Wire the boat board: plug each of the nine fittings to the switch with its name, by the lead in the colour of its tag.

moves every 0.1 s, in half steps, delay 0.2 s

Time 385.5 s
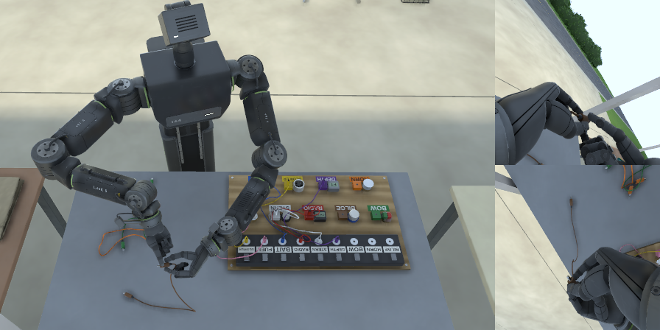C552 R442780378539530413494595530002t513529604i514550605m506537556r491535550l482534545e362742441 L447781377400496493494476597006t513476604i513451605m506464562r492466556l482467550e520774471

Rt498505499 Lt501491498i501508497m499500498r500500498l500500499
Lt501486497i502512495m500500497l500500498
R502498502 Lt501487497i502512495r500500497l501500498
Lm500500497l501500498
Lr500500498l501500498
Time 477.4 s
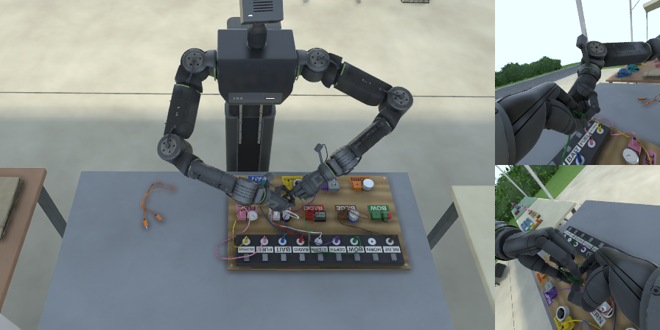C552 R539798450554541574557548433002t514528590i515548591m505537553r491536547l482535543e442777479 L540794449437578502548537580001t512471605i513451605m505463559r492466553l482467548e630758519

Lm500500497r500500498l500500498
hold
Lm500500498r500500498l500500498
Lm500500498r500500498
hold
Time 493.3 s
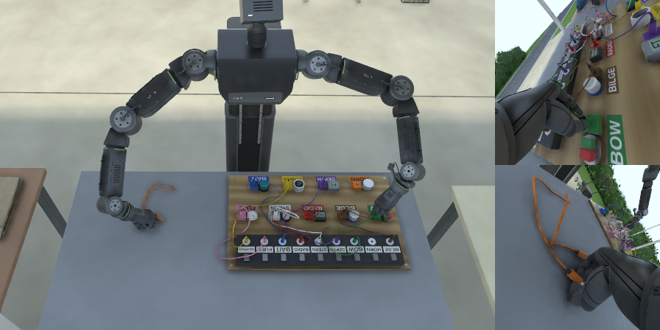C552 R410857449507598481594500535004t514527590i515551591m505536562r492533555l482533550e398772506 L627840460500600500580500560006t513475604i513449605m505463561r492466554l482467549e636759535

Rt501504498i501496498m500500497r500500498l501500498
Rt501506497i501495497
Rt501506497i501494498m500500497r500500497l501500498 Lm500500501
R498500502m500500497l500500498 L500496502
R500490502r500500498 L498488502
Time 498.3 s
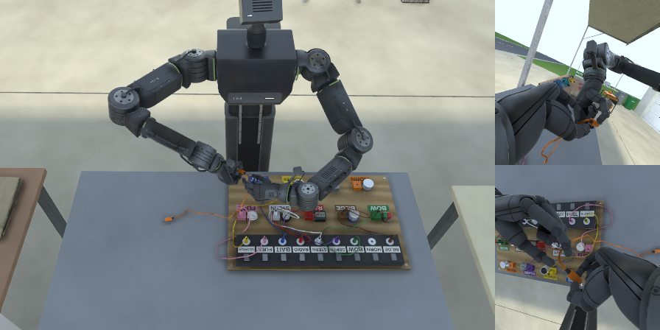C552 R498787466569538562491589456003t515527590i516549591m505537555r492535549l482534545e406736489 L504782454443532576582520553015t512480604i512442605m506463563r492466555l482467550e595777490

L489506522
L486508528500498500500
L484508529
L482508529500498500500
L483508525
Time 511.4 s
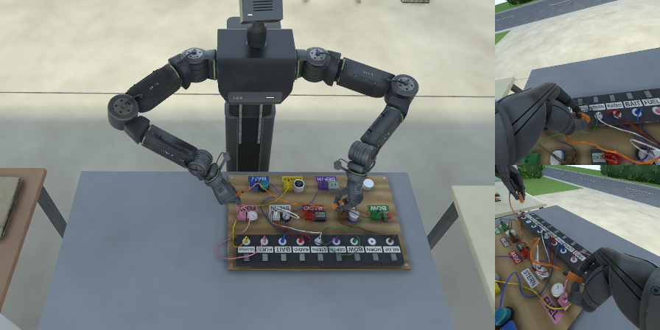C552 R498812456544582536540518410003t514528590i515548592m505538553r492536547l482535543e404746490 L582803440458591506460476588002t512472605i513452606m506462553r491464547l482465543e633748522

R659466493556508457500 L627588467507440457500
R661468491563510454500 L611596470505444458500
R653472491567510455500 L584596479503454466500
R640476493569510455500 L554586487501468474500
R615480496564508460500e603592497 L530566494
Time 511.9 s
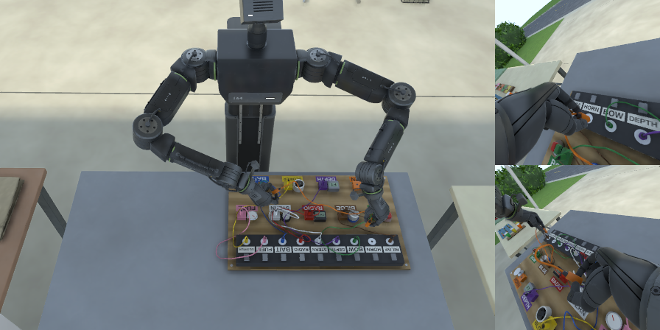C552 R531804455563551558543539419003t514528590i515548592m505538553r492536547l482535543e425756478 L610818433485599499422489562002t512472605i513452606m506462553r491464547l482465543e630751515

R586484498554506468500 L510544500
R555488499537506477500 L502524502501496496500t501490497i501510497
R531492500521504486500 Lt501493498i501507498m500501501
R514496501t501505498i501494497 Lm500501502r500500501l500501501
Rt501503499i500496498 Lr500500502l501501502
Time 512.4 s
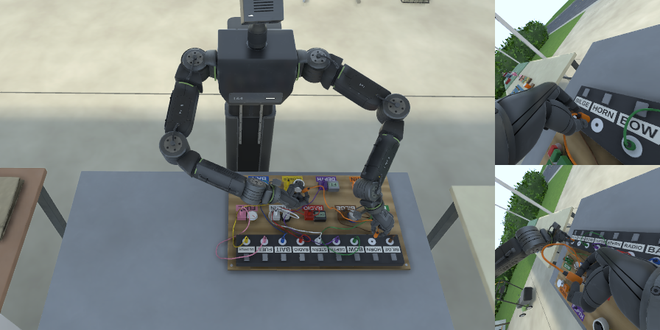C552 R554798454573508568552557437003t514528590i515548592m505538553r492536547l482535543e443772476 L618831431496600498414498551002t512472605i513452606m506462553r491464547l482465543e626757509

Ri500497499m500500501r500499501l500499501 Lm500500502
Rt501503499m500499502r500499502l500499502
hold
R498498502m500500502r500500502
hold
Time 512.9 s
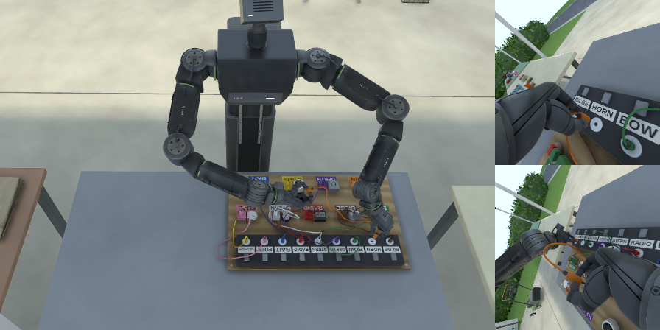C552 R556798454574503567553559439003t515527590i515548592m505537554r492535548l482534544e446774477 L618832431497600499413498550002t512472605i513451606m506463555r491464549l482466545e625757509

hold
hold
R495498503
R493498503
hold
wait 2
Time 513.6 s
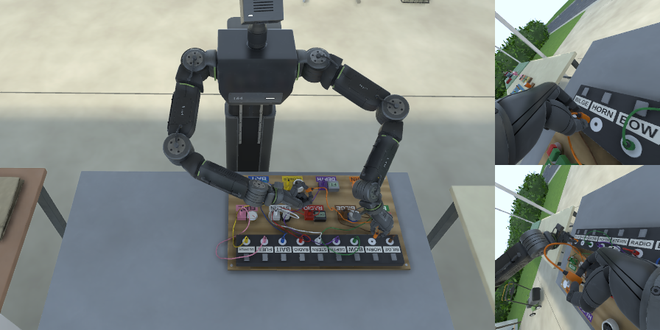C552 R556798454574503567553559438003t515527590i515548592m505537556r492535550l481534545e445774477 L618832431497600499413498550002t512472605i513451606m506462555r491464549l482466545e625757509

hold
L495506503497500495500
L493516505493500492500
L493524505493500492500
L495528505493500494500
L497528504
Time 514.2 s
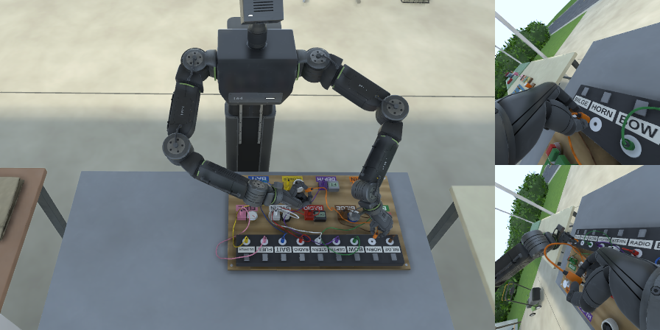C552 R555798454574503567553559438003t515527590i515548592m505537556r492535550l481534545e445774477 L618833431498600497413500550002t512472605i513451606m506462555r491464549l482466545e625758509

L497524504496500497500
L498520502
Ri501496497l501500501 L497516504
L498514502
L498512502
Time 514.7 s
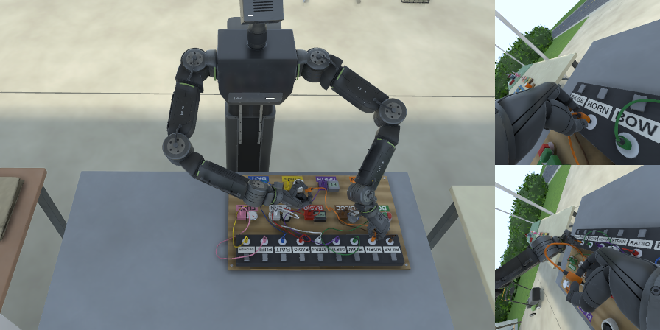C552 R555798454574503567553559438003t515527590i515548592m505537556r492535550l481534545e445774477 L617838431501600494413504550002t512472605i513451606m506462555r491464549l482466545e624761508

hold
Lt501491498i501508497r500501500
Lt501490498i502510497
Lt501489497i502511496m500500499r500500499l500500499
Lt501488496i502512496r500499498
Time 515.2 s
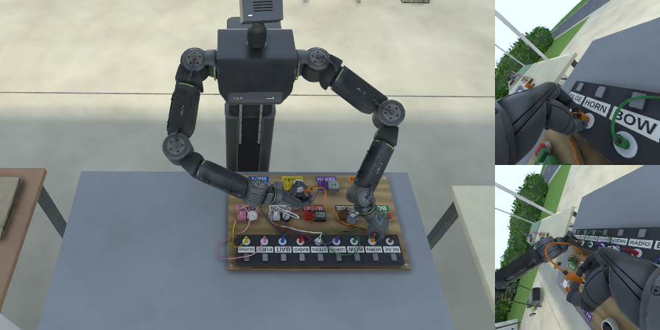C552 R555798454574503567553559438003t515527590i515548591m505537556r492535550l482534545e445774477 L617840431501600494413504550002t512472605i513451606m506462555r491464549l482466545e623762507

Lt502486495i502513495m500500498
Li502514495l500499499
L499504504t502484495i503516494
L499506504t502481493i503519492
L499510504r500500499
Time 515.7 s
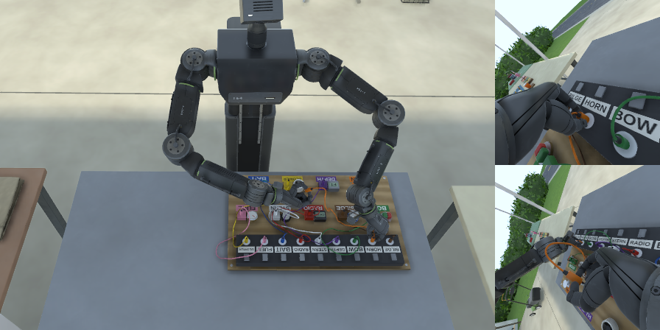C552 R555798454574503567553559438003t515527590i515548591m505537556r492535550l482534545e445774477 L617840431501600494413504550002t512471605i513451606m506462553r491464548l482465544e623762507

L498512502t503481493
L498514502
hold
hold
hold
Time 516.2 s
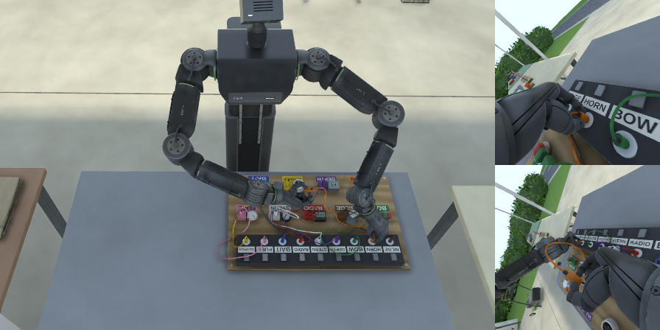C552 R555798454574503567553559438003t515527590i515548591m505537556r492535550l482534545e445774477 L617842431501600494413504550000t508469604i520453606m506462553r492464547l482465543e623762507

hold
L500510502t507482493i497518491
L500512502
Li498519491
hold
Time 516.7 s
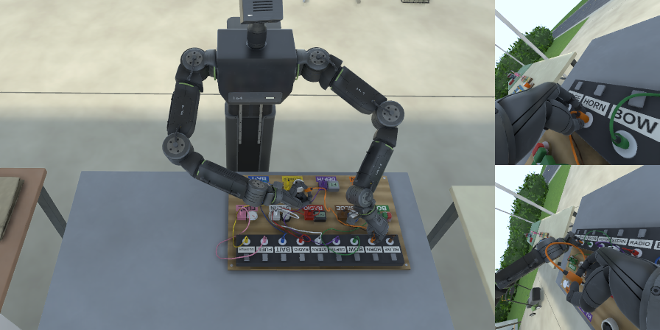C552 R555798454574503567553559438003t515527590i515548591m505537556r492535550l482534545e445774477 L617842431501600494413504550000t507468603i520453606m506462553r492464547l482465543e623763507

hold
hold
L501500506t509483494i502519492
L501492506t509485495i502517493
L501490506t509486496i502516494
Lt509487496
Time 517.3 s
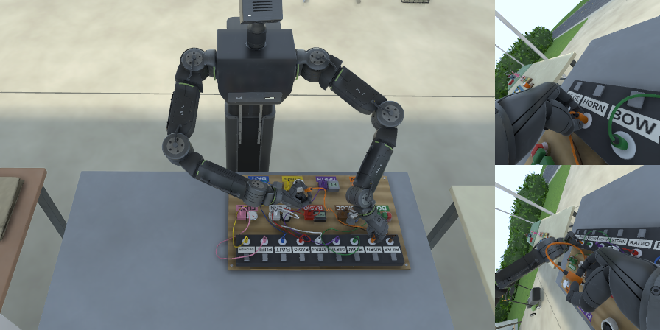C552 R555798454574503567553559438003t515527590i515548591m505537556r492535550l482534545e445774477 L617842430501600494414504550000t505468603i515452606m506462553r492464547l482465543e623763507

Li501515494
Lt507488497i497512495
hold
Lt506486496i500514494
L497496504t506487496i501512495
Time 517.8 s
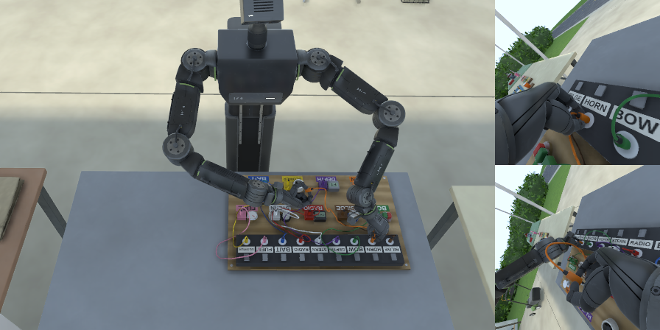C552 R555798454574503567553559438003t515527590i515548591m505537556r492535550l482534545e445774477 L618841431501600494413504550000t508470604i515452606m506462553r492464547l482465543e623762508

Lt505489497i500510496
Lt505494498i500506498m500500502r500500501l500501501
Lt504502499i499497499m500501506r500501503l500501503
Lt504508500i499491500m500501505r500502507l501503505
Lt503509500i499490499m499501508r500501504l501502505
